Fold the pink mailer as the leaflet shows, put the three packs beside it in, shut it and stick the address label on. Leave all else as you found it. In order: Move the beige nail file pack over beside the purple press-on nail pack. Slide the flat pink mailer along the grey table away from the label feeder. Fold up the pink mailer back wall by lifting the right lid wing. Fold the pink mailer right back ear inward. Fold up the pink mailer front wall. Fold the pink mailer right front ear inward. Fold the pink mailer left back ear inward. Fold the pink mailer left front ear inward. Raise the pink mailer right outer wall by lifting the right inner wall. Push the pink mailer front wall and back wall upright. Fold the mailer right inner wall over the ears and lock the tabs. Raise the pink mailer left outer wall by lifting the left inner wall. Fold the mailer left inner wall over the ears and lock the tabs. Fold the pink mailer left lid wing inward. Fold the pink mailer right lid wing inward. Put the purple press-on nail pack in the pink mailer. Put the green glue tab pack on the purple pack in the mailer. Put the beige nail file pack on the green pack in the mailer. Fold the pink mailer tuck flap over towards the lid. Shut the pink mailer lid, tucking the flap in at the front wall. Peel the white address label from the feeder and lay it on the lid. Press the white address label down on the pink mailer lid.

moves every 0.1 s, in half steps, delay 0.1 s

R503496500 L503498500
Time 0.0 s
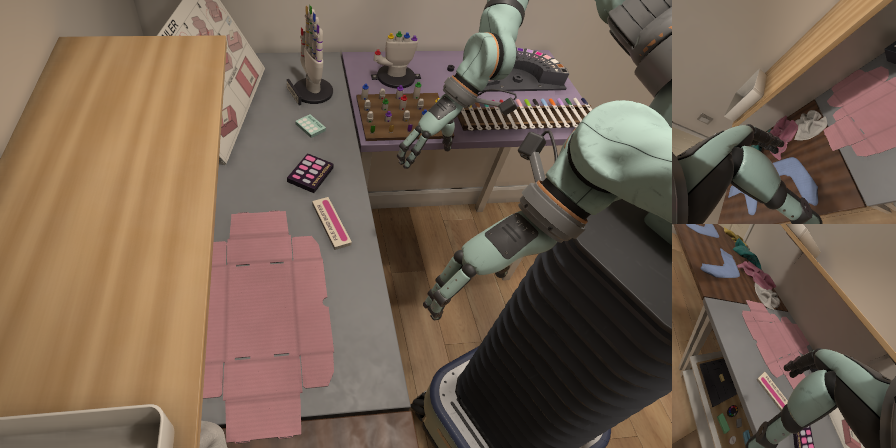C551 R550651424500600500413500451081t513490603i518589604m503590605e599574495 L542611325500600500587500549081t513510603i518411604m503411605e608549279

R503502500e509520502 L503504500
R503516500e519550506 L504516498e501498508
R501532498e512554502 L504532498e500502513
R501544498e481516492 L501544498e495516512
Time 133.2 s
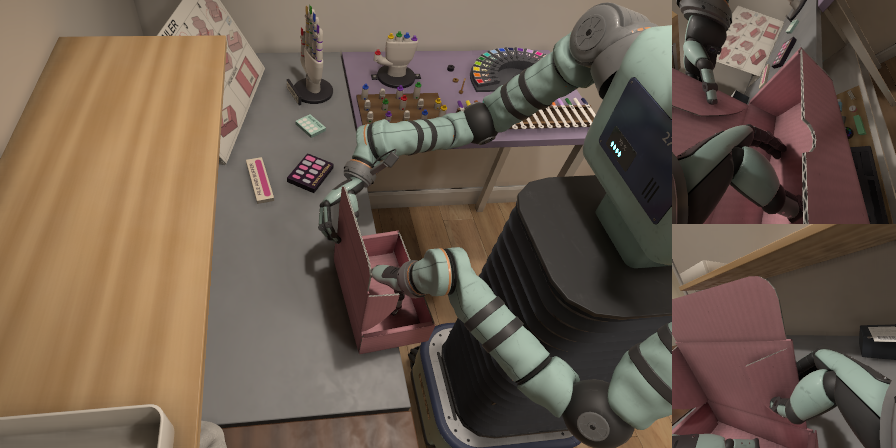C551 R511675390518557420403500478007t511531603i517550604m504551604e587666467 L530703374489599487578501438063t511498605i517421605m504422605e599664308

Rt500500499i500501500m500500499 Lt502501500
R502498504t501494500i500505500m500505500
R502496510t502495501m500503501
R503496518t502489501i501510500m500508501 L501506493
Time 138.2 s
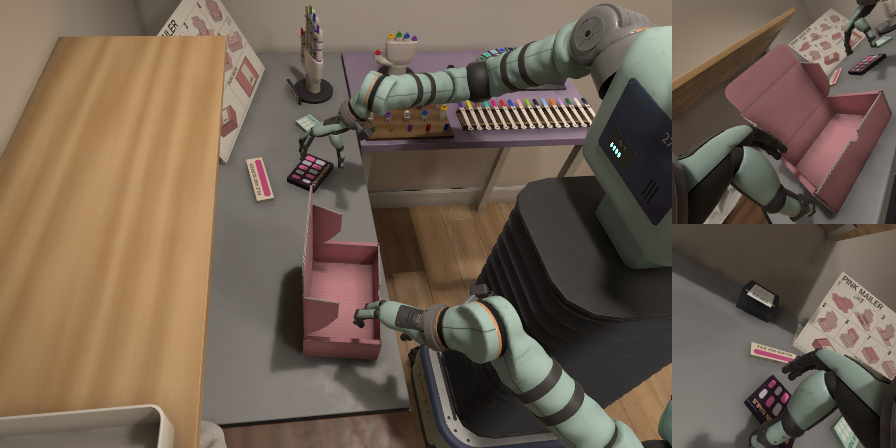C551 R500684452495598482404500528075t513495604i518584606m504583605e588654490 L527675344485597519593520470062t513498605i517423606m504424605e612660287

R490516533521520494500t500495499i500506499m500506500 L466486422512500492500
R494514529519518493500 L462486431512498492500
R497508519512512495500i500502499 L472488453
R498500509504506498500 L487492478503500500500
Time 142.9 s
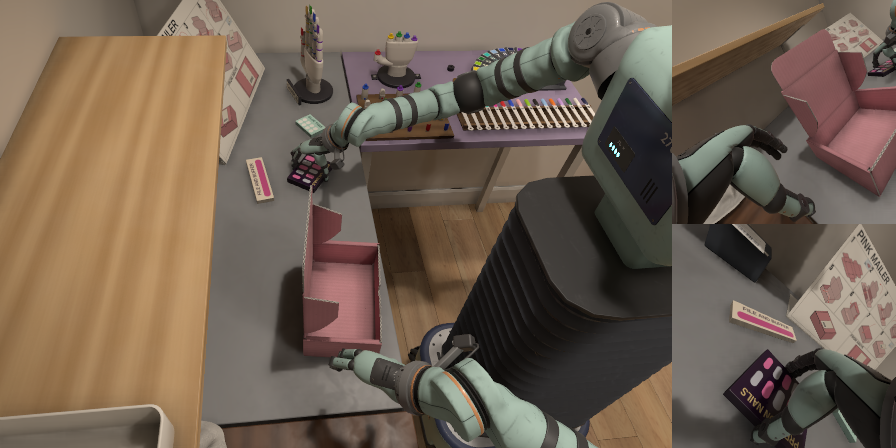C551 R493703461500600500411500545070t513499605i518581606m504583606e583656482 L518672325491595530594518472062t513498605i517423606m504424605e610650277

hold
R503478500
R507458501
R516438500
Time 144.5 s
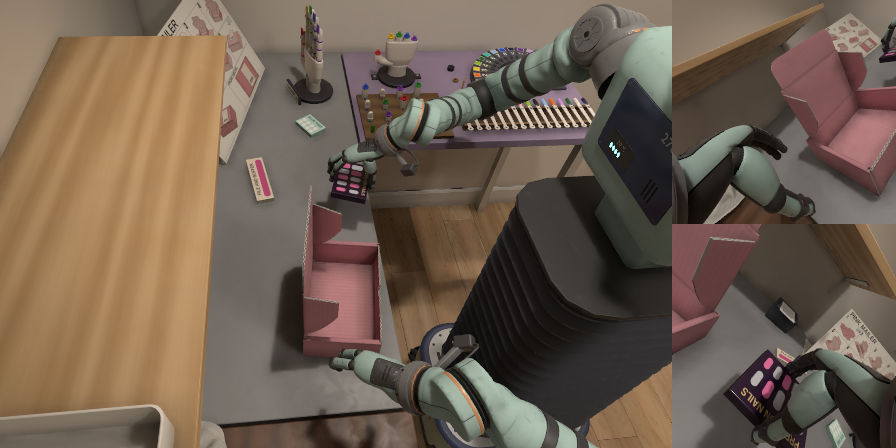C551 R517680430491600502401490512071t512499605i517582606m503583606e590661482 L518672325491595530594518472062t513498605i517423606m504424605e610650277

R543490400499476504500e486514457
R537492400498478506500
R529492404499480504500
R521494407499484504500
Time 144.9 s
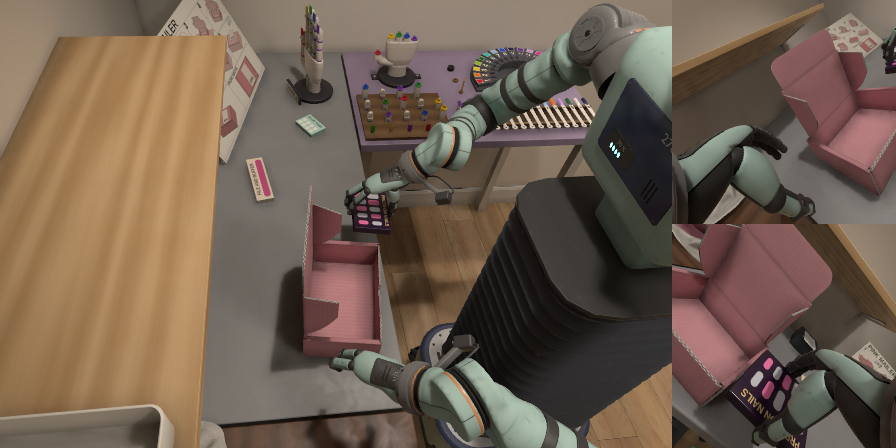C551 R525679411487599500401487496071t512499605i518582606m503583606e588665472 L518672325491595530594518472062t513498605i517423606m504424605e610650277

R514496412499490502500e478504437
R500498416t501510501e473498433
R484502423498502499500e471492429
R466506429498506496500e467484428
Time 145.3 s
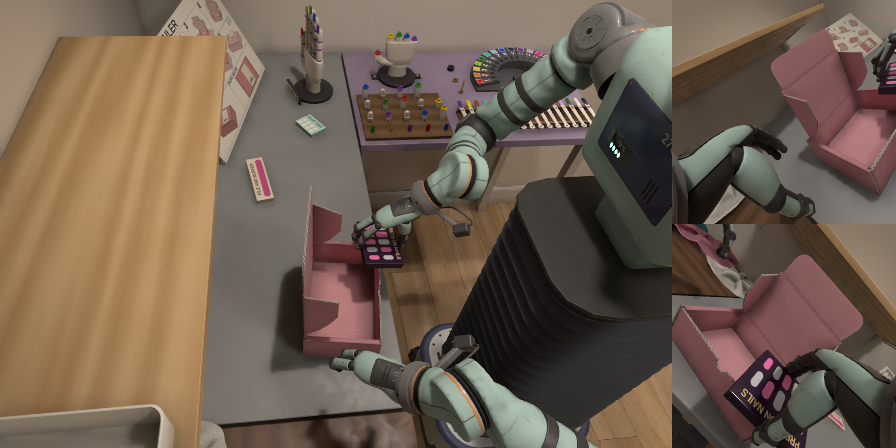C551 R528678388485599499402485486071t512499605i518582606m503583606e583666456 L518672325491595530594518472062t513498605i517423606m504424605e610650277

R455508438498510496500e466478432
R465504460500508497500
R483500483
R495498496
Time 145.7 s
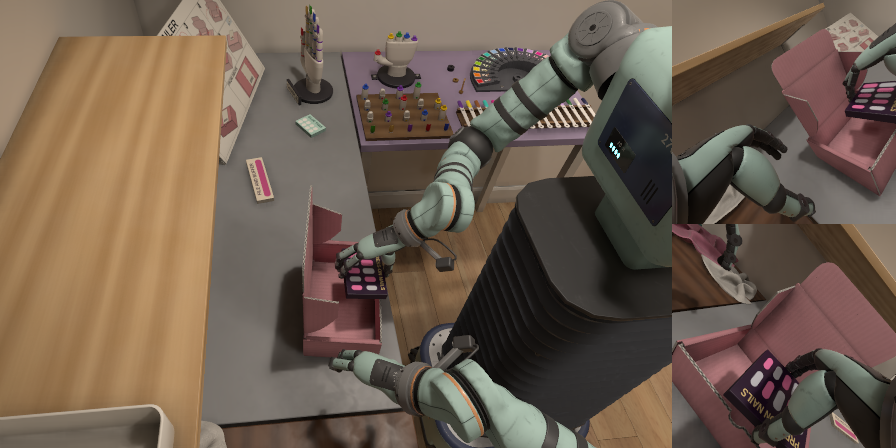C551 R520680374488599500401488492071t512499605i518582606m503583606e577662442 L518672324491595530594518472062t513498605i517423606m504424605e610650277

hold
hold
hold
R500498503t502510501
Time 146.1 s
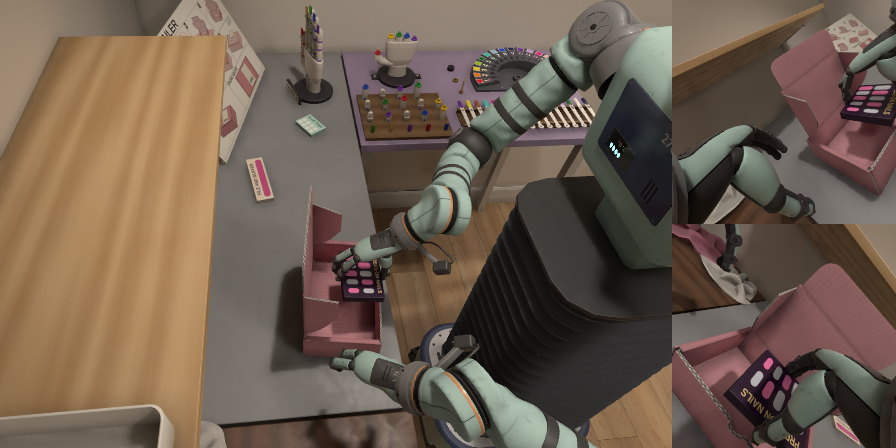C551 R520680373488599500401488492071t512499605i518582606m503583606e576662441 L518672325491595530594518472062t513498605i517423606m504424605e610650277

hold
R488510498498506496500
R467532490500514487500
R461556488500516484500
R474574494499512486500
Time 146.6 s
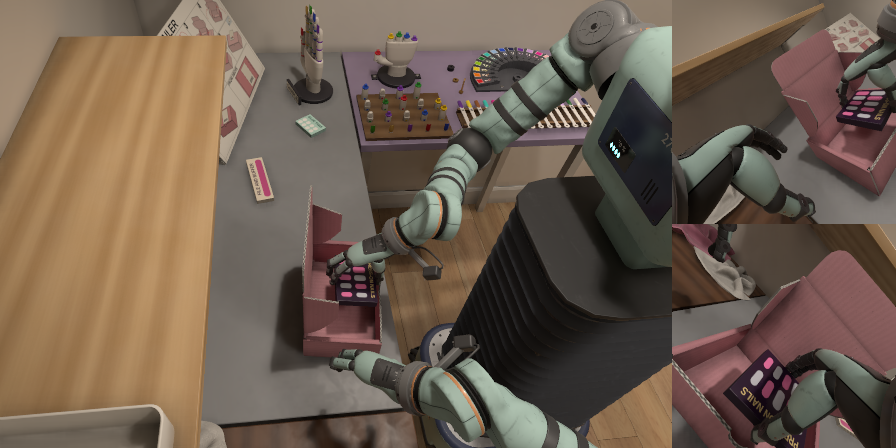C551 R516684372492600500400492497071t513499605i518582605m503583606e575660438 L518672325491595530594518472062t513498605i517423606m504424605e610650277

R489570501499506492500e492494494
R499548504500502497500e494496500
R502530504
R503518503
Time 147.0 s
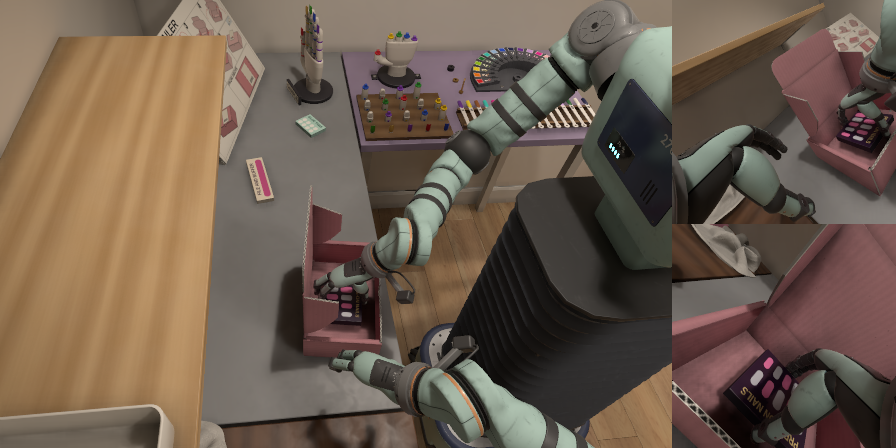C551 R512699371500600501400500503071t513499605i518582605m503583606e574659436 L518672324491595530594518472062t513498605i517423606m504424605e610650277

R503508503
Rt499509501
R500498503t500505500i500497500m500499500
Rt501500500i500500501m500499500
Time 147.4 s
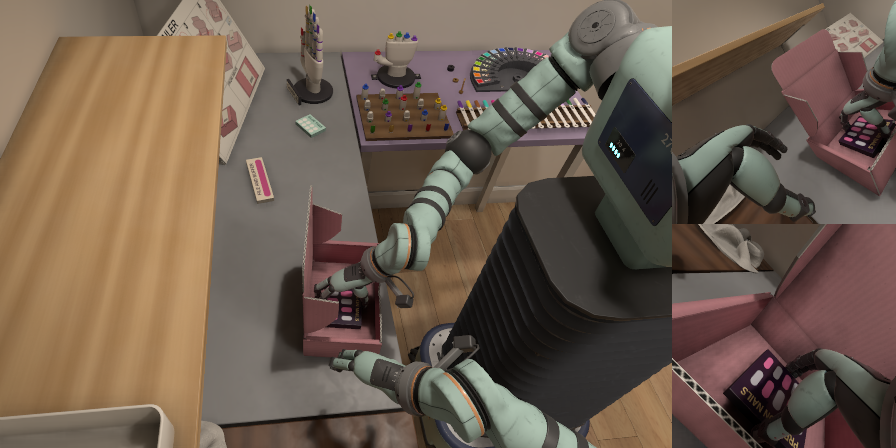C551 R512702371500600500400500503071t513499605i518582605m503583606e574659436 L518672324491595530594518472062t513498605i517423606m504424605e610650277

Rt500499500i500501500m500501500
Rt500498500i500501500m500502500
R502496501i500501500m500503500
Ri500501500m500502500
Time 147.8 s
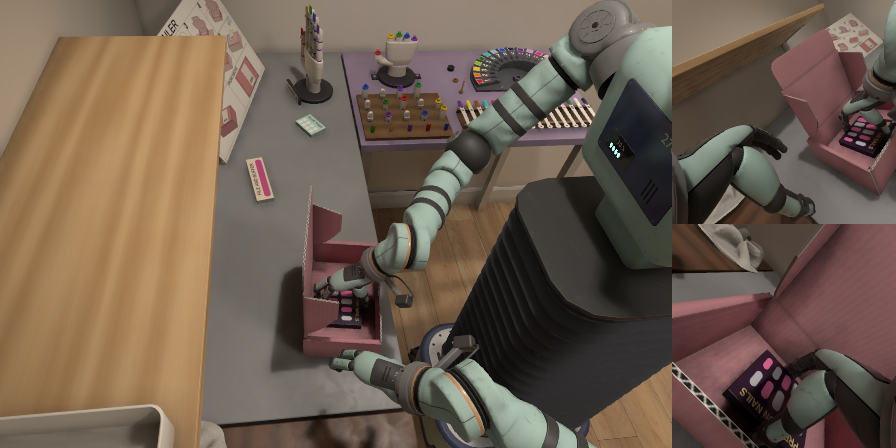C551 R512702371500600500400500503075t513497605i518585606m503583605e574659436 L518672324491595530594518472062t513498605i517423606m504424605e610650277

Rt500496499i500505498m500505500
R503496503t500494499i500506498
R503494503t500494499
Ri500503499
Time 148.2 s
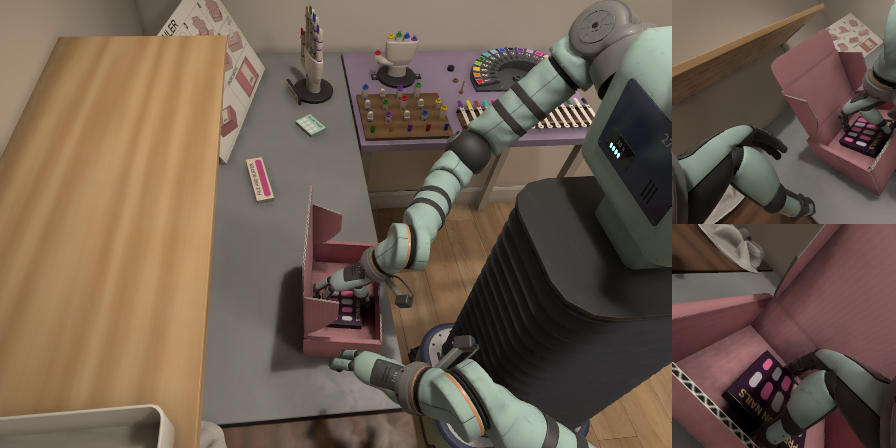C551 R512702371500600500400500503081t513493604i518586605m503588606e574659436 L518672324491595530594518472062t513498605i517423606m504424605e610650277

hold
hold
Re505502494
Re519512484
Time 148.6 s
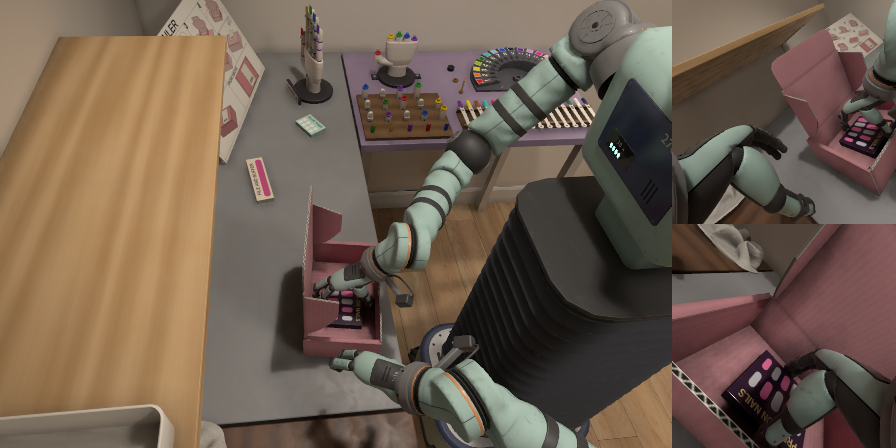C551 R512702371500600500400500503081t513489603i518590604m503589606e574659436 L518672324491595530594518472062t513498605i517423606m504424605e610650277

Re529518478
Re527514478
hold
hold
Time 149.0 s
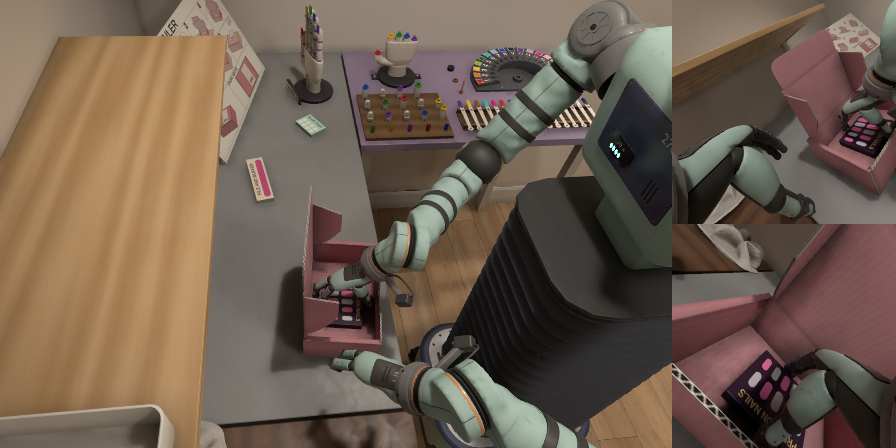C551 R512702371500600500400500503081t513489603i518590604m503589606e579662432 L518672324491595530594518472062t513498605i517423606m504424605e610650277

hold
R503456503
R506414502e483490501
R517410504500500503500e474486515
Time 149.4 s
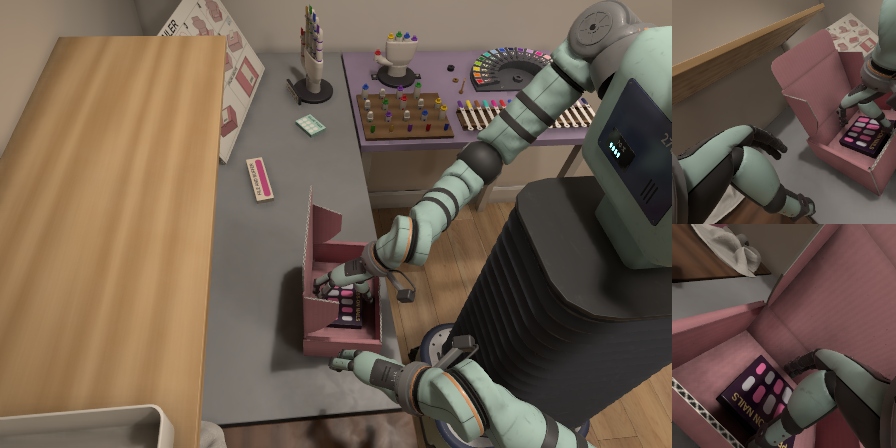C551 R513695371500600500400500503081t513489603i518590604m503589606e580662431 L518672325491595530594518472062t513498605i517423606m504424605e610650277

R529422509501496508500e479492524
R546440520500490513500e497506544
R558460533501484514500t500502501i500498501m500499500e512518560
R554480554504478508500e509512579
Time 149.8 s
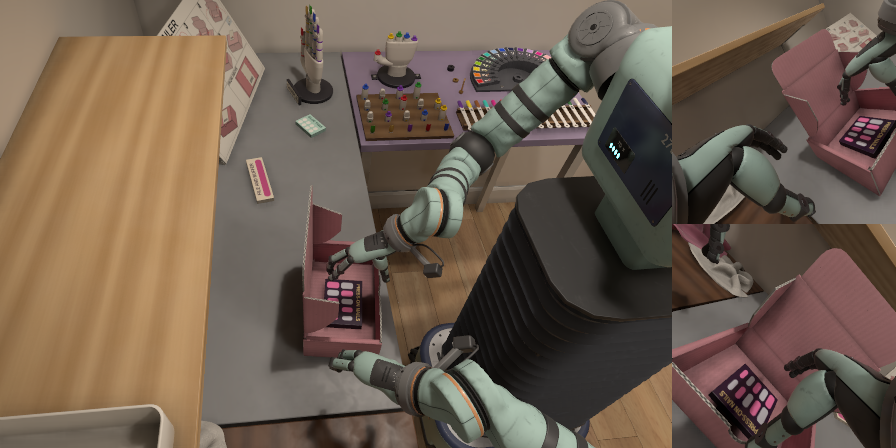C551 R518681373494600500400494499081t513489603i518590604m503589606e577661438 L518672324491595530594518472062t513498605i517423606m504424605e610650277

R543496570507472501500t500503501i500497501m500498500e506504592
R531504584511470499500t500503501e507496603
R525506594513470498500t500507502i500495501m500497500
R518504594511474496500t500501500i500499500m500500499
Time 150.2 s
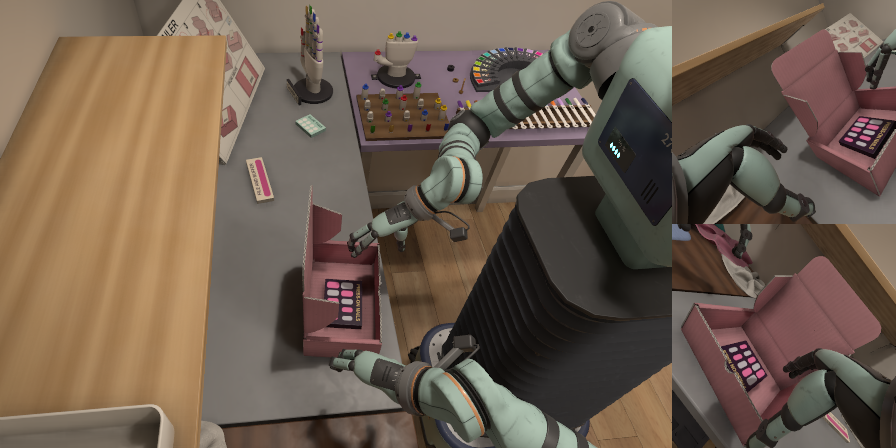C551 R528680390489599504403490476081t513492604i518586605m503588606e579663458 L518672325491595530594518472062t513498605i517423606m504424605e610650277

R512504591510480498500t500505501i500496501m500498500
R506504589507484498500t500499500i500501500m500498500
R501504585504486498500t500502500i500498500e518458594
R499504585506488500500t499498499i500501499
